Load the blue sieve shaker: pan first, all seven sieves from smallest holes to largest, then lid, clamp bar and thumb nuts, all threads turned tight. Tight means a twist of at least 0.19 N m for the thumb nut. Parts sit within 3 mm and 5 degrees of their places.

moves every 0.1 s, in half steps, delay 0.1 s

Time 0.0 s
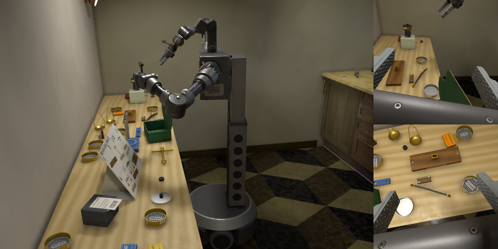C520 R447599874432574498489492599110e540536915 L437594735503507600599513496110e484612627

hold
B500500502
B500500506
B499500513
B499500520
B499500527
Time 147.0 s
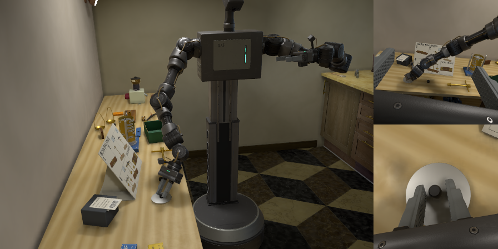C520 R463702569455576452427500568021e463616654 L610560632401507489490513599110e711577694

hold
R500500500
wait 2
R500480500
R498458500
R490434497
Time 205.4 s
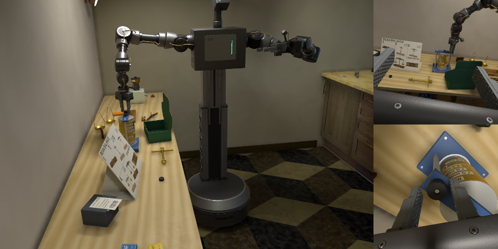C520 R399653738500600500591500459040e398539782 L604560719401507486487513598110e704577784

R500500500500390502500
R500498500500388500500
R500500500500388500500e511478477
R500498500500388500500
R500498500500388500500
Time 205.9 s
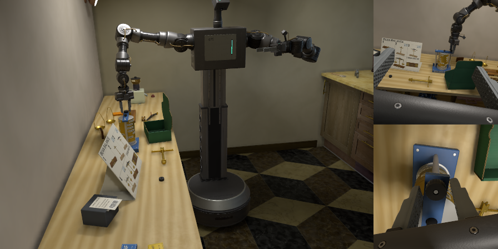C520 R399653738500600500584500554040e400535778 L605560719401507486487513598110e704577784

R502498498500388500500
R500500500500390500500
R500500500500390500500e513482476
R500500502500388500500
R500500500500388500500
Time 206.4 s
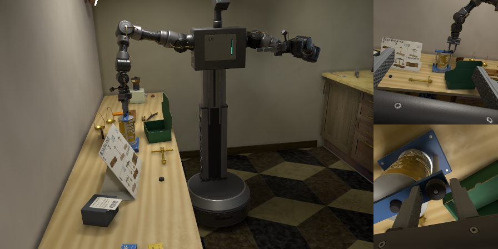C520 R399653738500600500502500600040e402530772 L605560719401507486487513598110e704577784

R500500500498390500500e518482470
R500498500498388500500
R500498500500388502500
R500498500500388502500
R500500500500412500500
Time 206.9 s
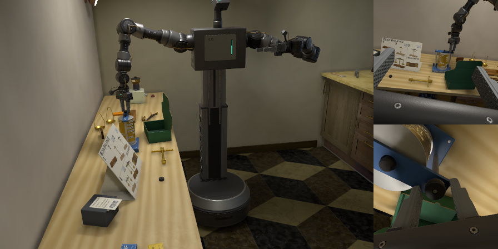C520 R399653738500600500417500556040e407526764 L605560719401507486487513598110e704577784

R500500500500454500500
R500500500500488500500
hold
R500500500500500500460
hold
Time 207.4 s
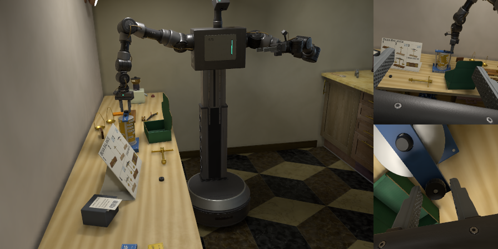C520 R399653738500600500402500520040e409525761 L605560719401507486487513598110e704577784

hold
hold
hold
hold
R500500500500524500500
R500500500500566500500e490504515
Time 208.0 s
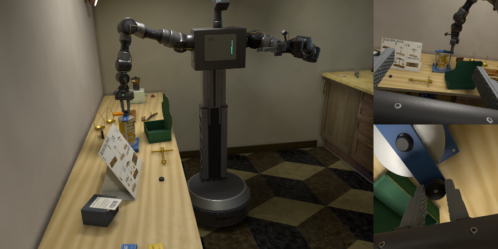C520 R399653738500600500402500520026e409525761 L605560719401507486487513598110e704577784

R500500500500598500500
R500500500500610500500
R500500500500612500500e482514532
R498500500498612500500
R498500500498612500500e487514524
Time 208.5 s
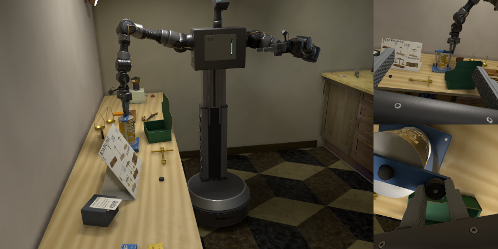C520 R399653738500600500445500583026e405527767 L604560719401507486487513598110e704577784

R498500500498612500500
R498500500498610500500
R498500500498612500500
R498500500498612500500
R498500500498610500500
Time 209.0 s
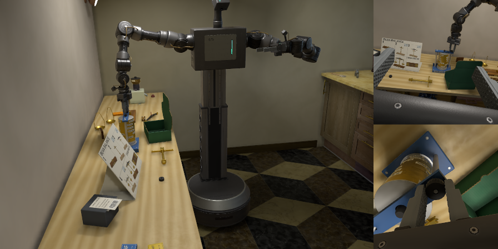C520 R399653738500600500540500592026e401532774 L605560719401507486487513598110e704577784

R498500500498610500500e492514517
R498500500500612500500
R498500500500610500500
R498500500498612500500
R498500502498612500500
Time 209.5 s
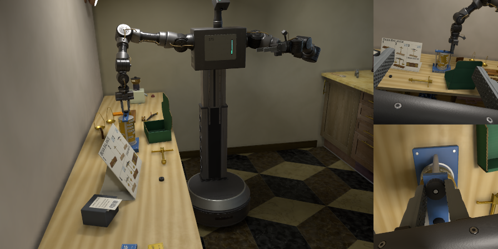C520 R399653738500600500598500518026e399537779 L605560719401507486487513598110e704577784

R498500502500610500500
R498500502500612500500
R498500500500610500500e497506508
R498500502500588500500
R498500502500546500500
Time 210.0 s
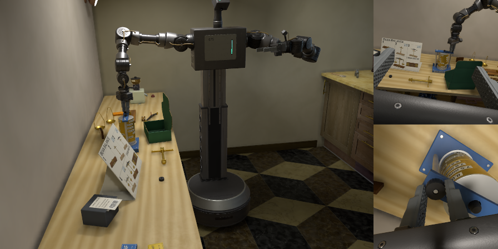C520 R399653738500600500569500428026e397541783 L605560719401507486487513598110e704577784

hold
hold
R498500502500500500513
hold
hold
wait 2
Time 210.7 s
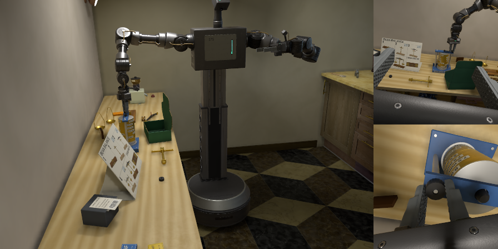C520 R399653738500600500553500415026e397541783 L605560719401507486487513598110e704577784

hold
R500500500
hold
R502500500500492500500
R502500500500456500500
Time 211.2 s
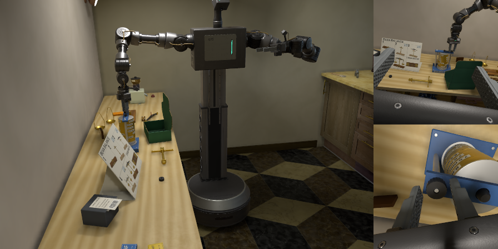C520 R399653738500600500553500415039e397541783 L604560719401507486487513598110e704577784

R500498500500414500500
R500498500500392500500
R500498500500386500500
R500500500500386500500e506484487
R500500500500388500500
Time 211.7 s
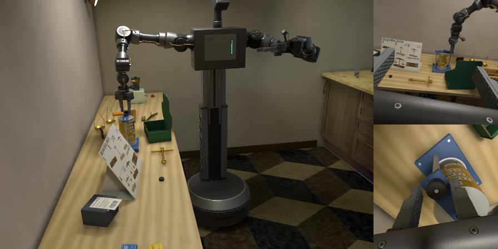C520 R399653738500600500598500479039e398539782 L604560719401507486487513598110e704577784

R500500500500388500500
R500498500500388500500e508480483
R500498500500388500500
R500498500500388502500e513474476
R502500500500386500500
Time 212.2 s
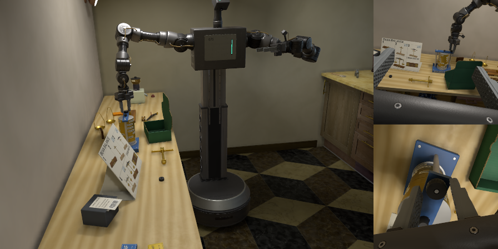C520 R399653738500600500571500571039e400534777 L604560719401507486487513598110e704577784

R500500500500388500500
R500498500500388500500
R500500502500388500500e516478472
R500500500500388500500
R500500500500394500500
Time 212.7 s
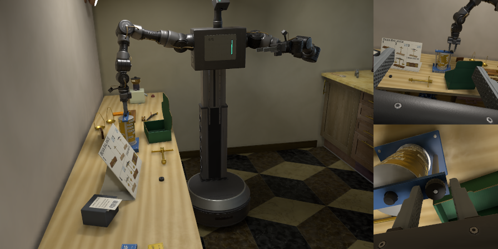C520 R399653738500600500479500598039e403529771 L604560719401507486487513598110e704577784

R502498500498430500500
hold
hold
R498500500500500500461
hold
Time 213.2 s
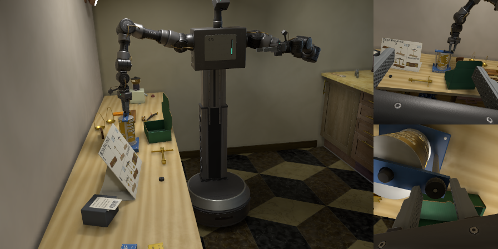C520 R399652738500600499442501582039e405527768 L605560719401507486487513598110e704577784

hold
hold
hold
hold
R500500502500508500500
R500500502500546500500
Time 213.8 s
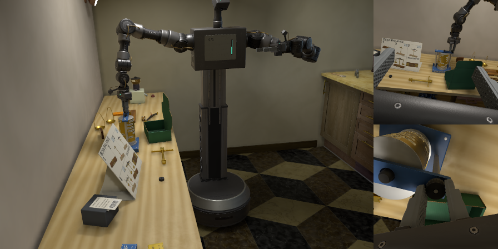C520 R399652737500600499442501581026e405527768 L605560719401507486487513598110e704577784

R500500502500586500500
R500500502500606500500e487516520
R500500500500610500500
R500500500500614498500
R500500500500614498500
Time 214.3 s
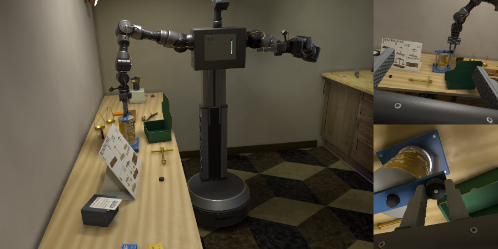C520 R399652738500600499508501600026e402530772 L604560719401507486487513598110e704577784

R500500500500614498500e489518521
R500500500500614500500
R500500500500482500500
hold
hold
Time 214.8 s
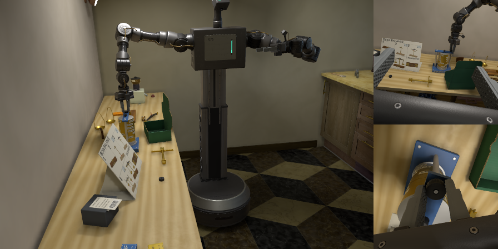C520 R399652738500600500570500571027e400534777 L604560720401507486487513598110e704577784

hold
hold
R500500500500502500500
R500500500500508500500
hold
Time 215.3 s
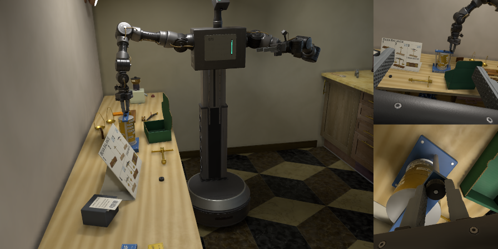C520 R399652738500600500557500582026e400533776 L604560719401507486487513598110e704577784

hold
hold
R500500500500504500513
hold
hold
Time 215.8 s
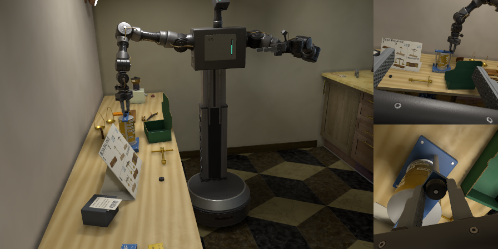C520 R399652738500600500559500581038e400533776 L605560719401507486487513598110e704577784

hold
hold
hold
R502480500
R503458505
R514444528500498500500
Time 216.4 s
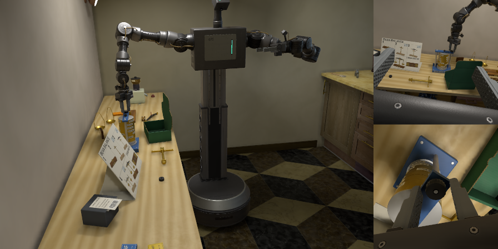C520 R399652738500600500560500580039e400532776 L604560719401507486487513598110e704577784

R527444556500494500500
R536448578500492500500
R541458588500490500515
R542474594500488500500e519442535
R541490596500488500500e514460532
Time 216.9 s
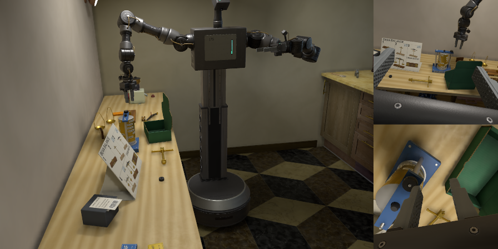C520 R406638752500600500556500583040e405514783 L605560719401507486487513598110e704577784

R539510596500486500500e504484527
R538526594500486500500
R536540594500486498500
R534548589500486498500
R533554587502486500500
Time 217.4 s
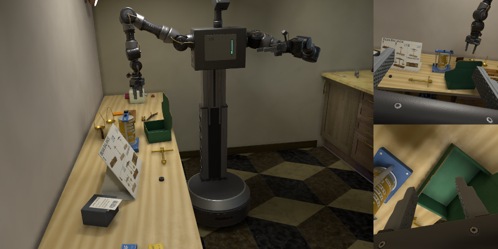C520 R416642776500600499545501589054e405511791 L605560719401507486487513598110e704577784

R529558583502486500500
R526556576500486500500
R523552568500488500500
R519542553500490500500
R513532540
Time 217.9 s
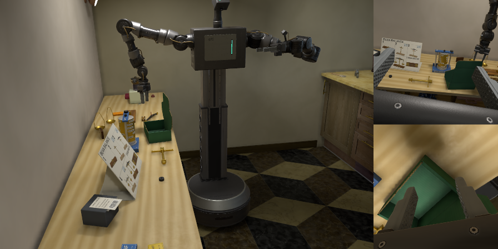C520 R423656796500600499534501594054e399527795 L605560719401507486487513598110e704577784

R507518521500496500500
hold
hold
hold
hold
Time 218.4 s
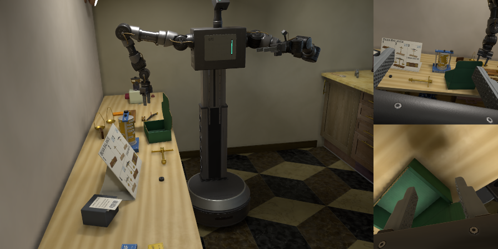C520 R425660802500600499531501595054e397533795 L605560719401507486487513598110e704577784

R500500502
B507500500
B518500500
B532500500
B543500500
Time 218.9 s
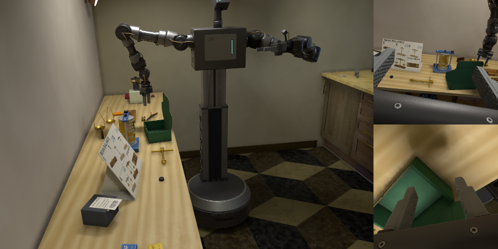C520 R426660799500600499531501595054e397533792 L605559717401507486487513598110e704577781

R502500488 B553500500
B560500500
B565500500
B568500500
B565500500
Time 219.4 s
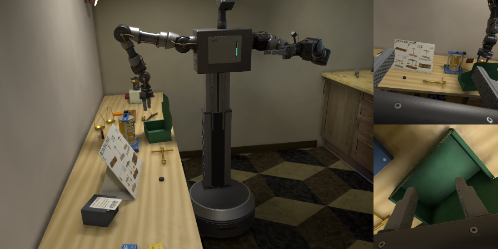C520 R429660768500600499531501595054e401533765 L609560686401507486487513598110e707577753

B561500499
B554500499
B545500500
B533500500
B520500500
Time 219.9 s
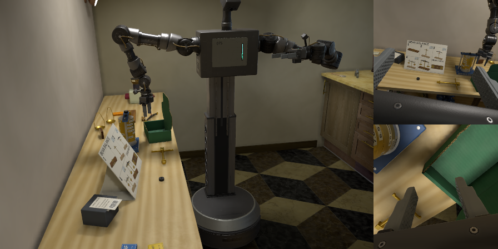C520 R433660739500600500531500595054e404533735 L612561656401507486487512598110e711577724

hold
hold
hold
hold
hold
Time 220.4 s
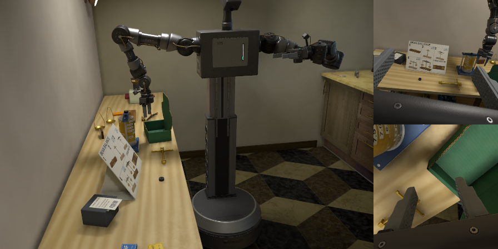C520 R433660738500600499531501595054e405533730 L612560655401507486487513598110e712577719

hold
hold
hold
hold
hold
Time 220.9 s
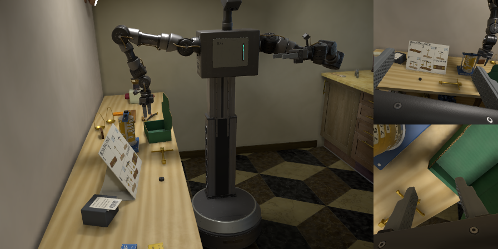C520 R433660737500600499531500595054e405533730 L612560654401507486487513598110e712577719

R509512481500498500500
R516526458500494500500
R525542435500490500500
R529550421500488500500
R532554410500488500500
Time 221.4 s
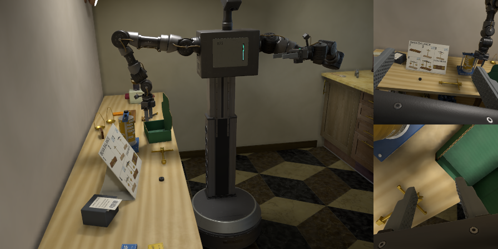C520 R437666728500600499526500597054e404539729 L612560654401507486487513598110e712577719

R531552405500488500500
R529548403500488500500
R528548401502488500500
R526546401502488502500
R524542398500488502500
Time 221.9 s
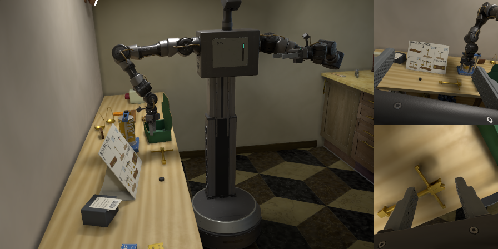C520 R444679703501600500516500599054e403561723 L612560654401507486487513598110e712577719

R520538396500490500500
R516536395500490500500
R514532393500490500500
R512528393500492502500e536556440
R513522391500492502500
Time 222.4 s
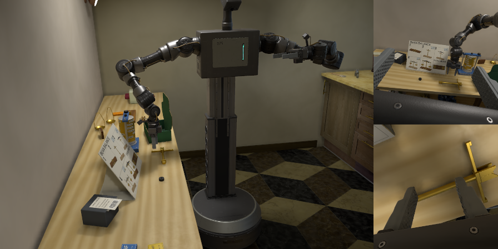C520 R449689676501600500507500600054e410581711 L612560654401507486487513598110e712577719

R517520391500490502500
R519516392500490500500
R521512392500490500500
R521508390498488502500
R525506388498488502500
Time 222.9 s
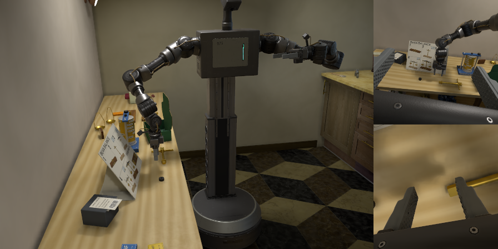C520 R453693648501600501498499600054e422593694 L612560654401507486487513598110e712577719

R525502390500488502500
R524498394500488500500
R523496404500488500500
R521498420500490502500
R517498438498492502500
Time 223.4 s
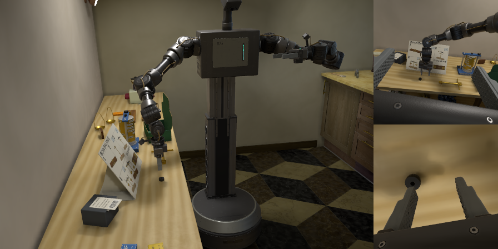C520 R459693621501600501487499599054e440597674 L612560654401507486487513598110e712577719

R512496453498494502500
R503498476
hold
R498500500
hold
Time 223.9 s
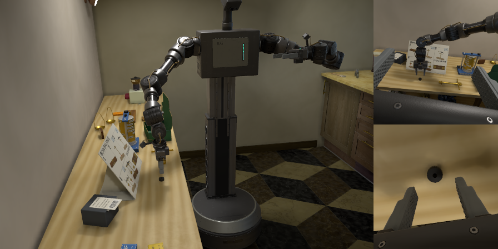C520 R462693613500600500484500599054e450596666 L612560654401507486487513598110e712577719

R500502500
R500520500
R500540500
R500552500
R498550498
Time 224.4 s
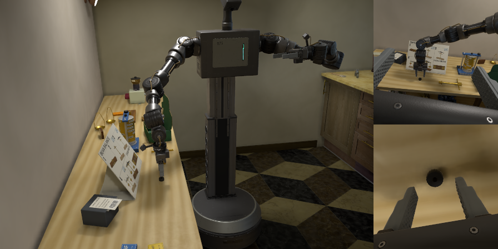C520 R461698613500600500484500599054e453598666 L612560654401507486487513598110e712577719

R498542498
R500532500
R502516500
R500506500
hold
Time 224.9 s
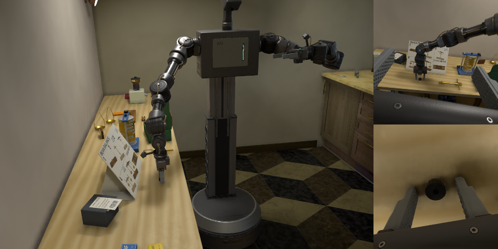C520 R462706613500600500484500599054e462603663 L612560654401507486487513598110e712577719

R498500500500500500460
R500500500500500500460
R500500500500500500460
R500498502500500500464
hold
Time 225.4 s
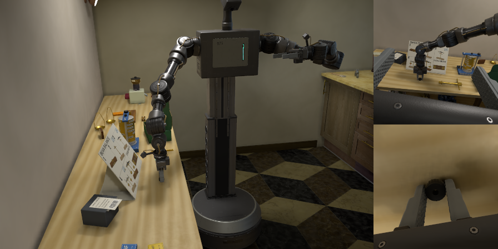C520 R461706613500600500484500599027e462603663 L612560654401507486487513598110e712577719

R500500500
hold
hold
hold
hold
hold
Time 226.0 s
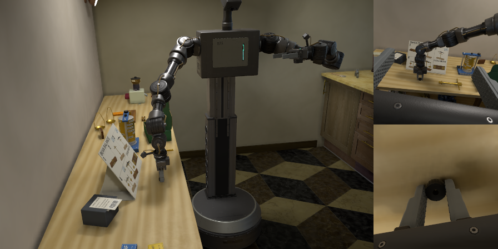C520 R461706613500600500484500599027e462603663 L612560654401507486487513598110e712577719

hold
R500478502
R497458504500496500500
R484444514500480498500
R472446530500460498500
R460452541500446500500
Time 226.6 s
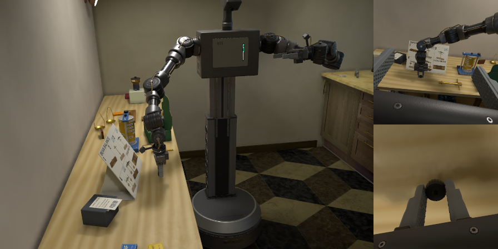C520 R460698615500600500475500597027e453599666 L612560654401507486487513598110e712577719

R457462547500440500500
R457464547500440500500
R459462547500440498500
R459460551502440500500
R458456555502440500500
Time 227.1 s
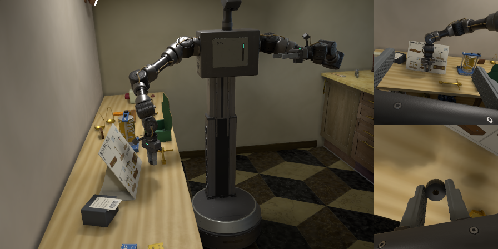C520 R449688626500600499429501571027e433590677 L612560654401507486487513598110e712577719

R457452561500440500500
R457448565500440498500e438444556
R458446569500442498500
R458442571500442500500
R457440577500440500500
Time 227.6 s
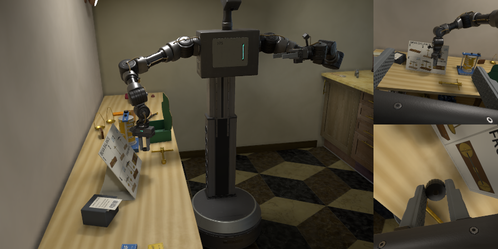C520 R438675642500600499403500525027e418578690 L612560654401507486487513598110e712577719

R455438579500440500500
R455438581502440500500
R455440581502440500500
R455444581500440500500
R455446581500440500500
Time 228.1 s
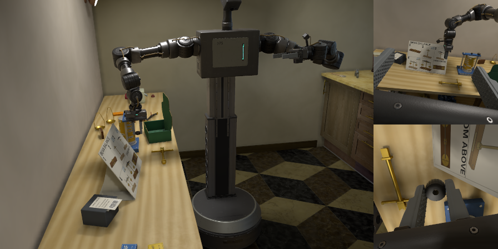C520 R426659663500600499404500471027e406563711 L612560654401507486487513598110e712577719

R455450581500440500500
R455452581502440498500
R452454584502440500500e494446592
R453456582500440500500
R453458582500440500500
